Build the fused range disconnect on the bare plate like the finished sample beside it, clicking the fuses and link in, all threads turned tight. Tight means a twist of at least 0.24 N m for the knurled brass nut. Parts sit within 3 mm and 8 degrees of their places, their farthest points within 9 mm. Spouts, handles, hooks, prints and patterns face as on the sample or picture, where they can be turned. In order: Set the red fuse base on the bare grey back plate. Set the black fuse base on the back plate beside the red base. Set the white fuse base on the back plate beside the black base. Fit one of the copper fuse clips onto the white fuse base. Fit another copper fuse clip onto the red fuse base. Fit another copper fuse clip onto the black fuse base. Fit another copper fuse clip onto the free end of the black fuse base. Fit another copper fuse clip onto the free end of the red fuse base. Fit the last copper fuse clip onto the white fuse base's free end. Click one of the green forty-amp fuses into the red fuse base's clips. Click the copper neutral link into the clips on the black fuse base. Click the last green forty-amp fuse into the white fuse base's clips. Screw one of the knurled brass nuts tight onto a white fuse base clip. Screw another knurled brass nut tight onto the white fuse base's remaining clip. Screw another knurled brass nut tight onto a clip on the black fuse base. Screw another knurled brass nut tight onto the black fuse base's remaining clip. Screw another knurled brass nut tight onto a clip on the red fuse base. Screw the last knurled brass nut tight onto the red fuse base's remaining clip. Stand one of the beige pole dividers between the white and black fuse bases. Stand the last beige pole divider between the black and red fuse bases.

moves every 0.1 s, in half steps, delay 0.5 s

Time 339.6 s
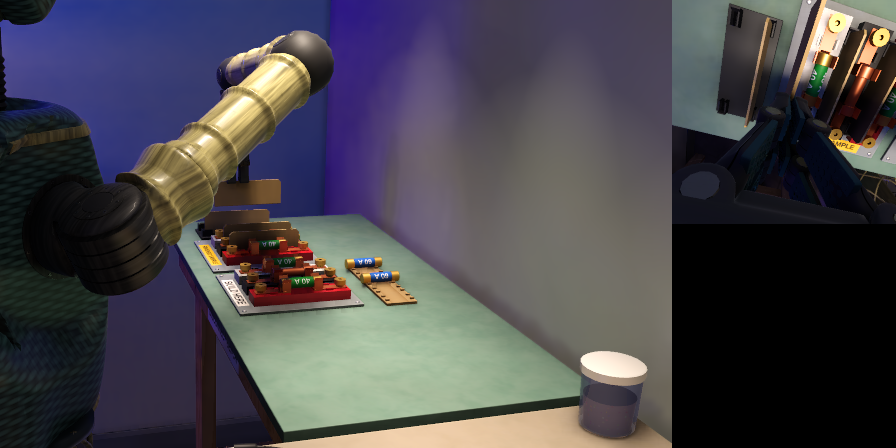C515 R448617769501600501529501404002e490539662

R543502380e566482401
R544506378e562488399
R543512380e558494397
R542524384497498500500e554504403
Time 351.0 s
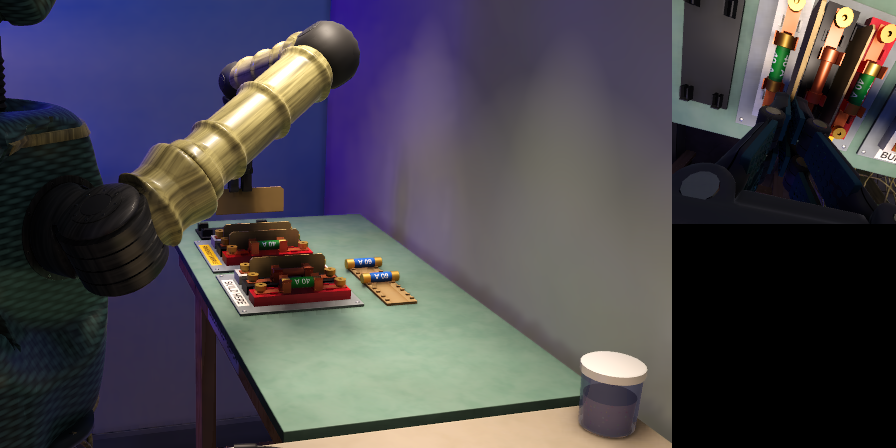C515 R451619754501600501531501405002e500535651

R544500388e556490401
R543500386e553494398
R543506386e551500395
R544510388e548506395
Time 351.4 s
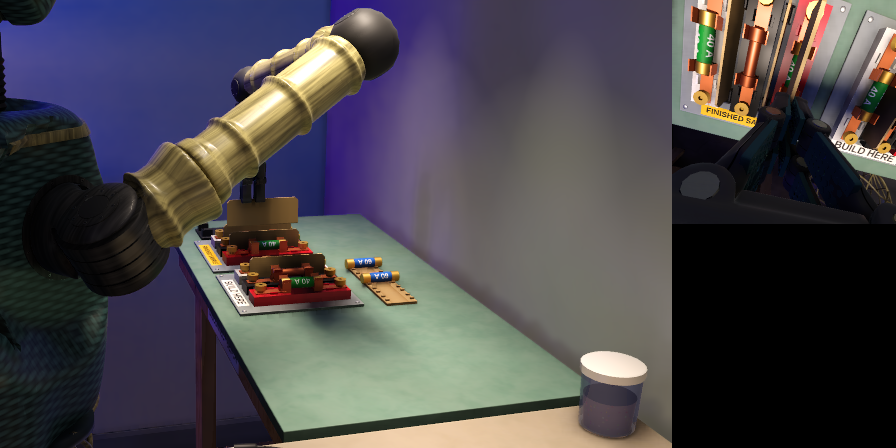C515 R459619733500600501531501405002e514529631

R542522392e544514400
R537534401e541522411
R528546424
R519552451
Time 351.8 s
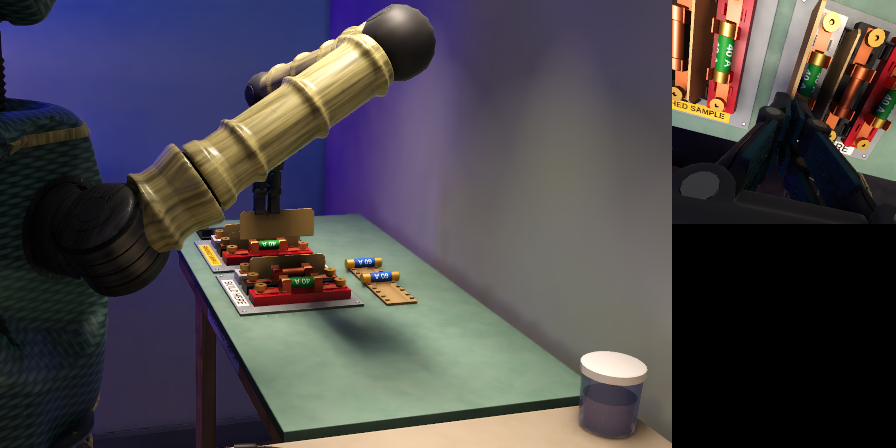C515 R469619709500600501531501405002e526528608

R509546477
R502532490498500501500
R500514497e507512499
hold
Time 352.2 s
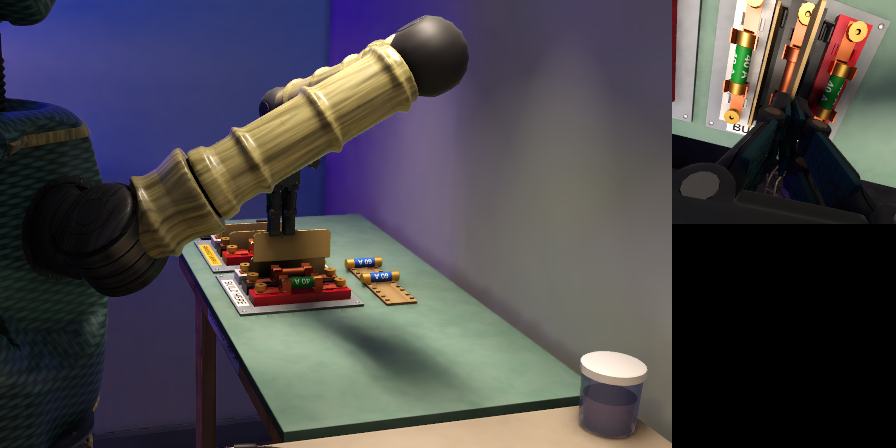C515 R477626688500600501531501405002e534532589

R500500500
hold
hold
hold
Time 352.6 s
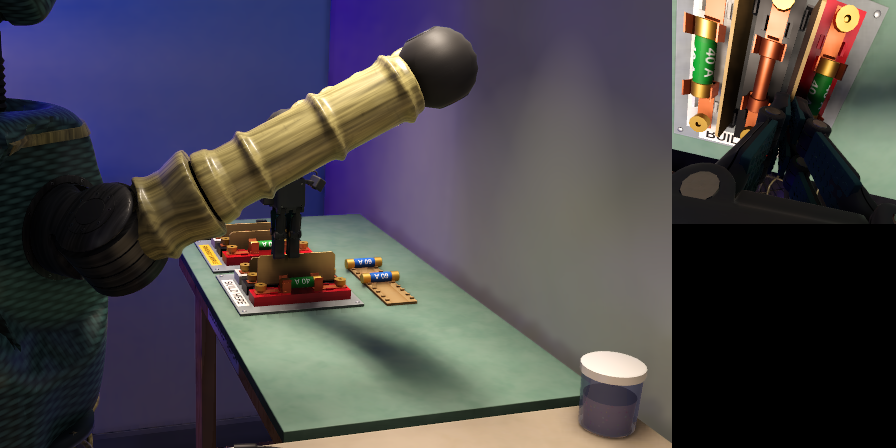C515 R478633685500600500531500405002e536535588

R498500501
R497504500
R497506500
R497508500
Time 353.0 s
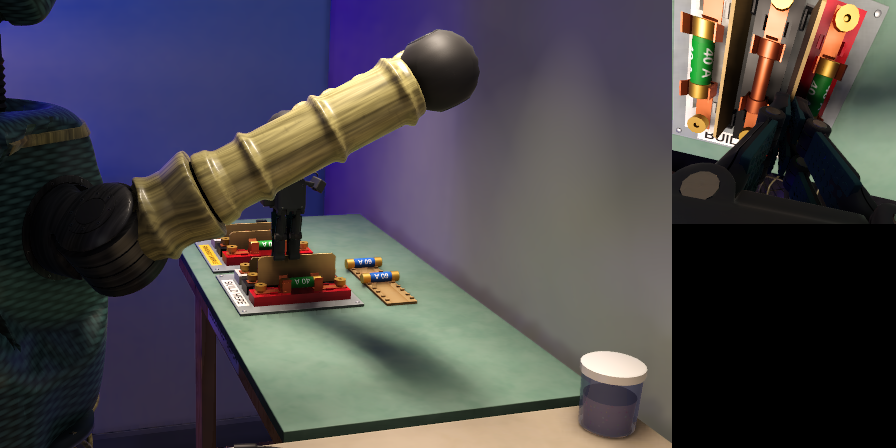C515 R478633685500600500531500405002e537535588

R500510500
R500512500
R500510500
R499512498
R499514498
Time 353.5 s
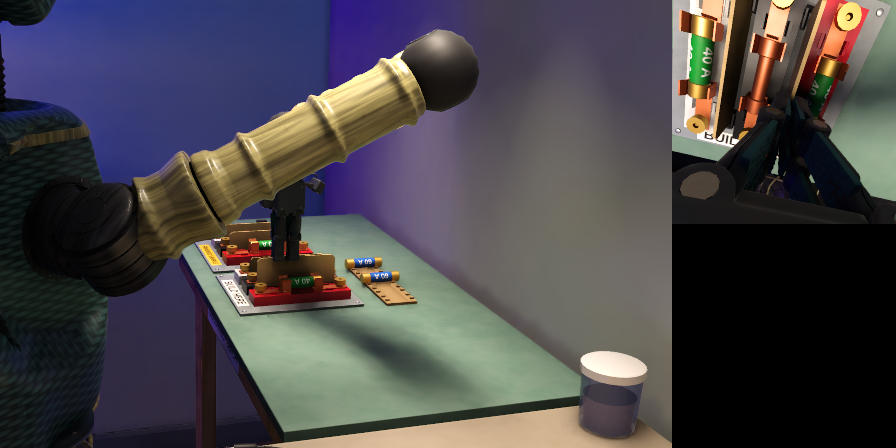C515 R478635685500600500531501405002e537535589

R499516498
R498514501
R498514501e504510507
R500514500e504514507
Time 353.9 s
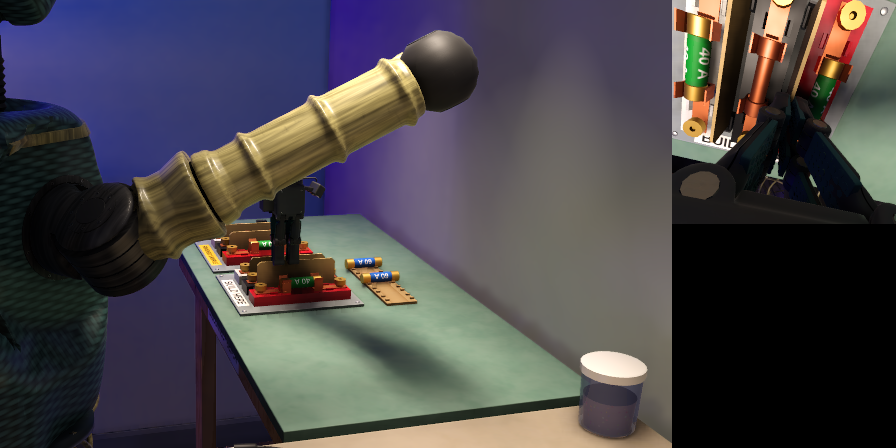C515 R478637685500600501531501405002e537536590

R499518498
R499522498
R500500500
hold
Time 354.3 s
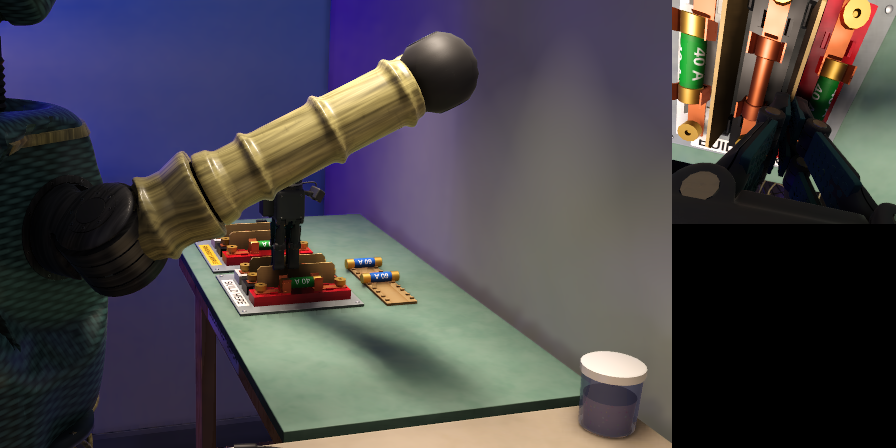C515 R478639685500600500531500405002e537537591

hold
hold
hold
hold
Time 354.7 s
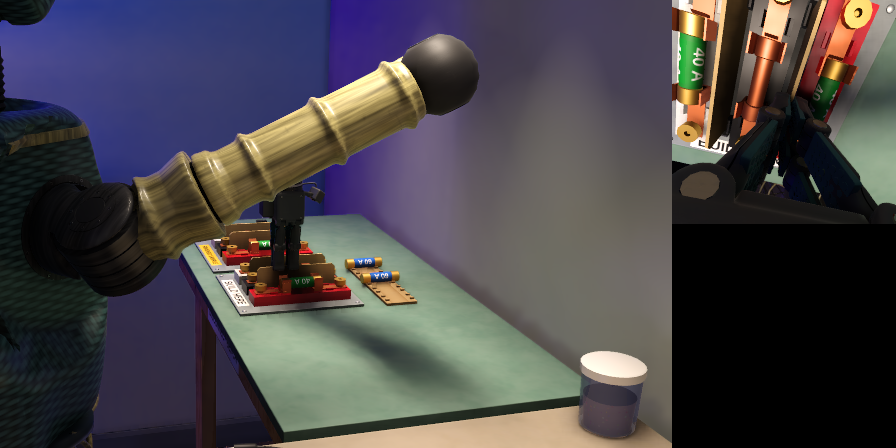C515 R478639685500600501531501405002e537537590

R497500500500500500510
R497500500500498500508
hold
hold
R500494500
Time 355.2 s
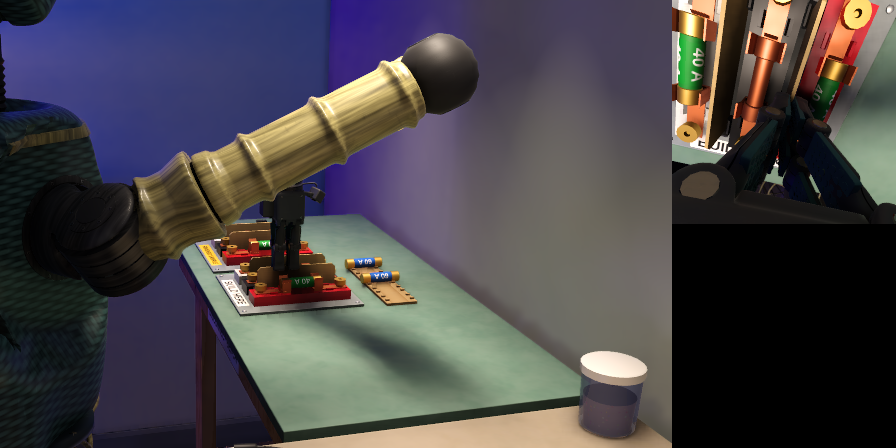C515 R478639685500600501531500405002e537537590

R500480500
R498458501500502500540e495486488
R494428499500502500540e493480480
R490408498497500500540e488468473
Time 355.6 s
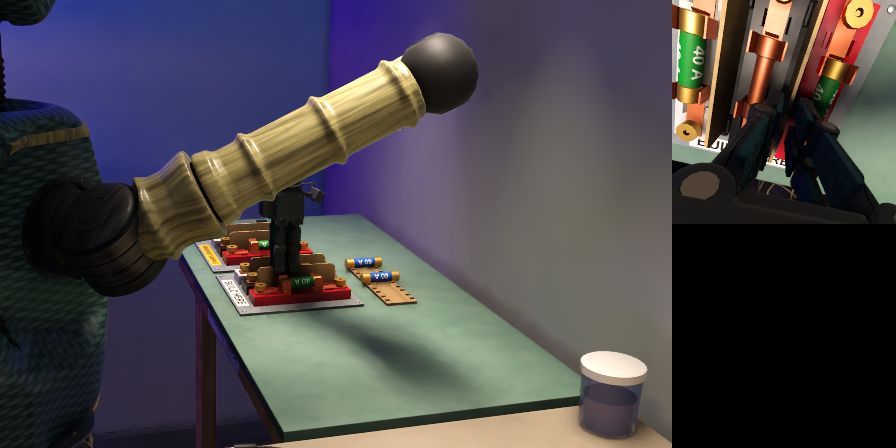C515 R478639685500600501532500405014e537537590

R479400494500500500540e481460474
R470406492500500500540e481460480
R463422490500500500540e480464488
R463446490497500500526e483472496
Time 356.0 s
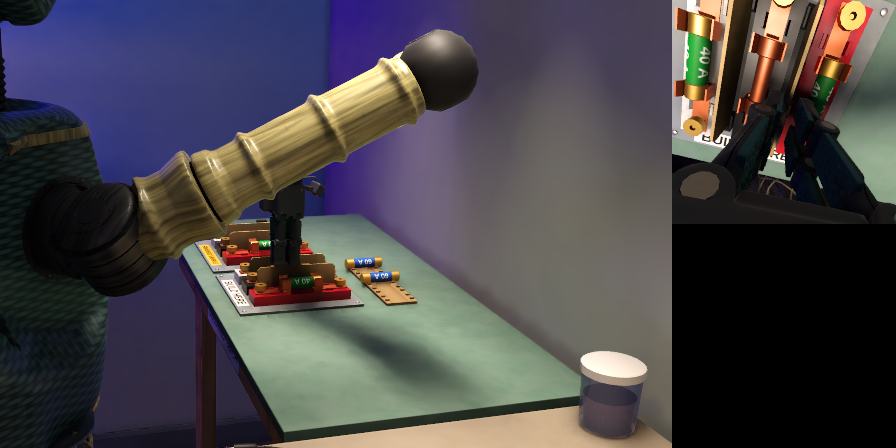C515 R477632685500600501531501405020e536534587

R471468490
R479484494
R489492496
hold
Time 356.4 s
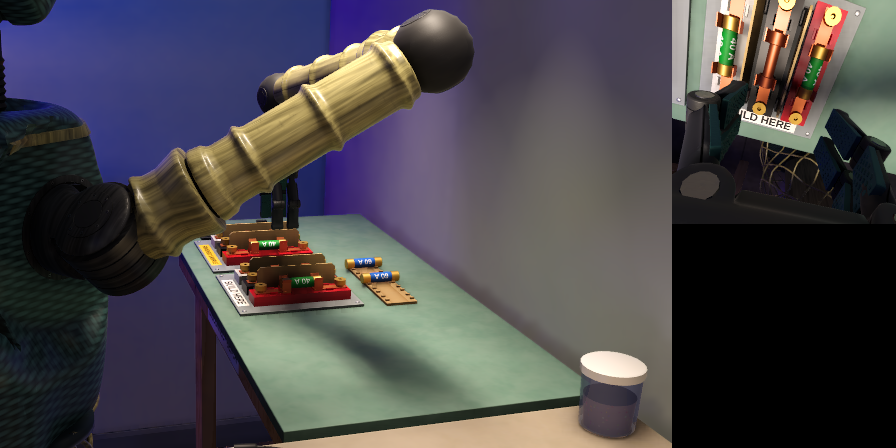C515 R473611683500600501531501405097e532525583

hold
hold
hold
R498500501
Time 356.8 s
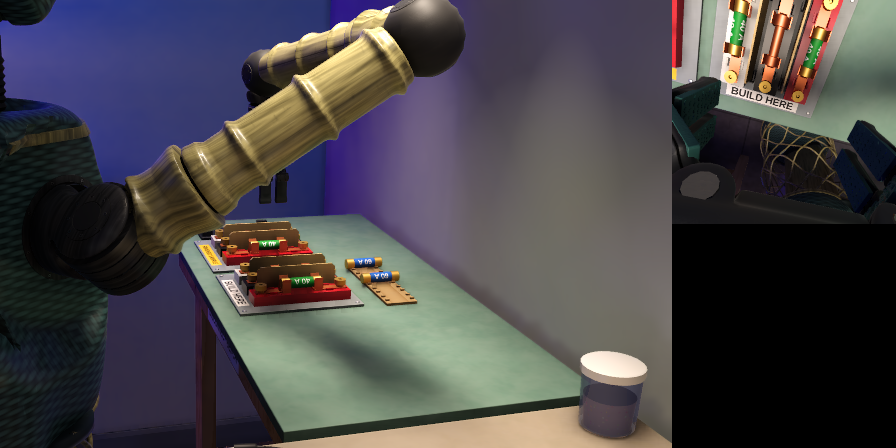C515 R467605681500600500531500405111e530522583

hold
hold
hold
hold
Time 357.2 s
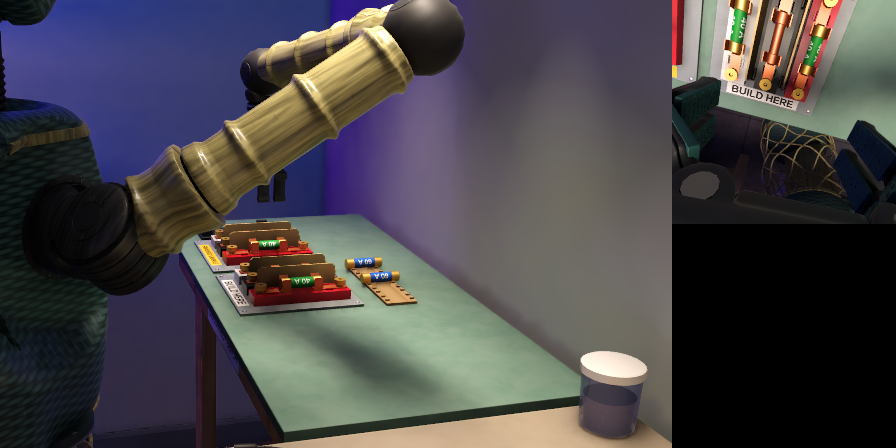C515 R467605681500600500531500405112e530522583

hold
hold
hold
hold
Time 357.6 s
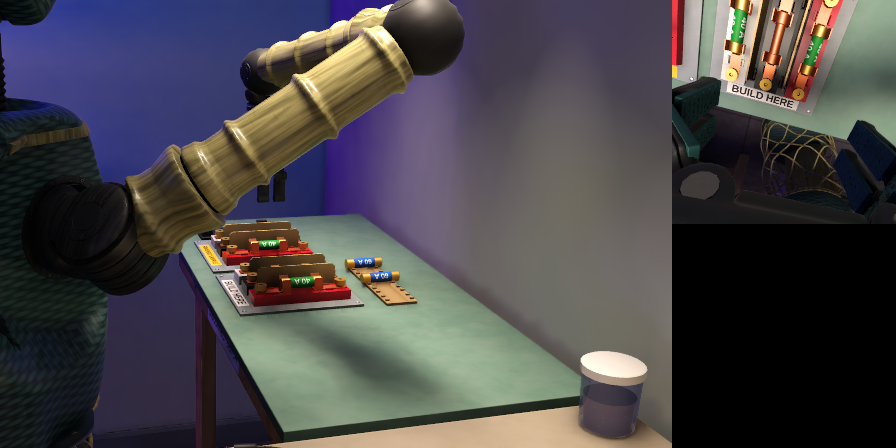C515 R467605681500600500531500405112e530522583

done
